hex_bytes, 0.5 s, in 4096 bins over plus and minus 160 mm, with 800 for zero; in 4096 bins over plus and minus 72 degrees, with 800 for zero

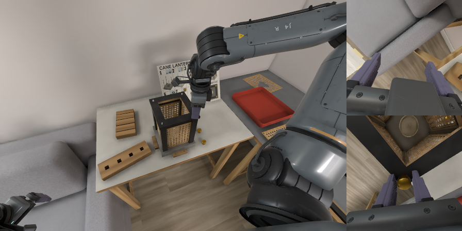R 92 419 389, 0 100 0, 12 0 99, 33. L -469 555 55, -19 96 18, 45 -7 89, 94. Base. Head -63 49. Camera 682, 0 75 66, 100 0 0

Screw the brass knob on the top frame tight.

8008058007F98011A0A4D800800800800800800000800800800800800
